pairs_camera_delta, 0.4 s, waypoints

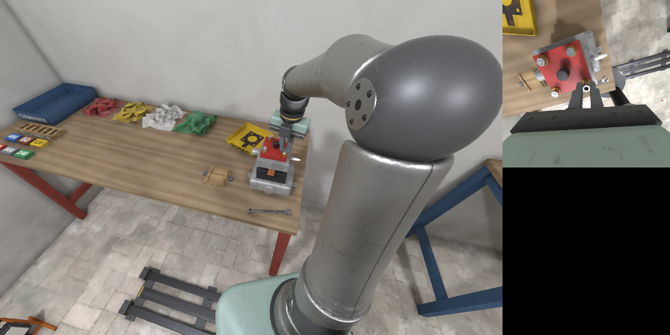R 115 -66 660, 0 66 75, 89 35 -30, 12. Head -10 48. Camera 680, 0 -66 -75

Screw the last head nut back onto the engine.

position x=+0 y=+6 z=+7 rotation rx=-0.5 ry=+0.0 rz=+0.0 grip=-12 | head pan=-0.1 tilt=+0.0
